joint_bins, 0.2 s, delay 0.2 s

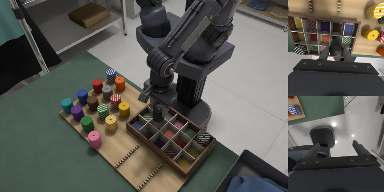R joints -10 -13 -13 121 -24 73 5, 281 -301 261, 0 0 -100, 0 -100 0, 110. L joints -2 26 -10 103 -21 50 11, 448 277 137, 0 1 -100, 8 -100 -1, 44. Torso joints 501. Base. Camera 806 611 780, -43 -49 -76, -75 66 -1

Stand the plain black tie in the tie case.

128 128 128 128 128 128 128 255 129 131 127 130 127 123 129 90 128 128 128 128
